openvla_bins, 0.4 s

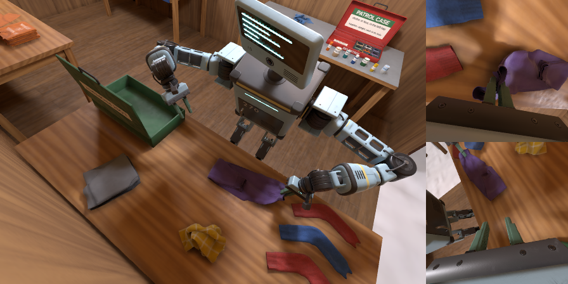R -123 -131 912, 38 77 51, -78 57 -27, 35. L 331 237 935, -38 42 82, -82 -56 -9, 7. Base. Camera 941, 11 -58 -81

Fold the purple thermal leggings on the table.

128 128 128 128 128 128 82 108 103 113 119 145 116 15 128 128 128
